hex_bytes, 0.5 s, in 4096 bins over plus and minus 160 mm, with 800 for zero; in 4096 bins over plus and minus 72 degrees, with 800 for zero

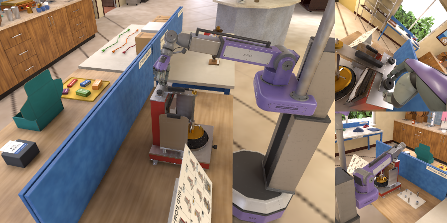R -24 601 1105, 0 100 0, -45 0 -89, 34, tips 15 23 122, 23 71 123, 6 72 123, -9 31 78, -18 32 70. Base. Camera 1021, 0 59 81, 100 1 0

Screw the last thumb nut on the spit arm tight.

80080080080380083EBC58078488068027F48028007CD802800800800800800800800800800
